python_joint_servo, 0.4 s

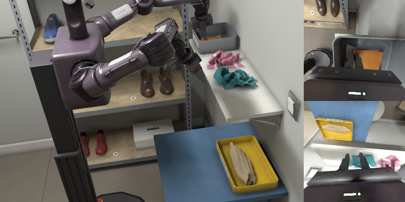R joints 120 19 -107 106 -73 -4 166, 536 -28 395, 50 0 -87, -16 98 -9, 30. L joints 108 26 -136 31 -79 31 2, 657 460 360, 10 17 -98, 99 -5 9, 4. Torso joints 857. Base. Camera 240 -1318 1207, 4 82 -57, 99 -12 -9
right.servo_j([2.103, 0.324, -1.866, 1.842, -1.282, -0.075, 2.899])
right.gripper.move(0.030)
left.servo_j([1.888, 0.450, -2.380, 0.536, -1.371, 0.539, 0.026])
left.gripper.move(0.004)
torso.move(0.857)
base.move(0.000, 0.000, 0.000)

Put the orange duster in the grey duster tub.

right.servo_j([2.101, 0.324, -1.867, 1.842, -1.281, -0.077, 2.899])
left.servo_j([1.899, 0.486, -2.336, 0.590, -1.373, 0.486, 0.044])
left.gripper.move(0.019)
torso.move(0.858)
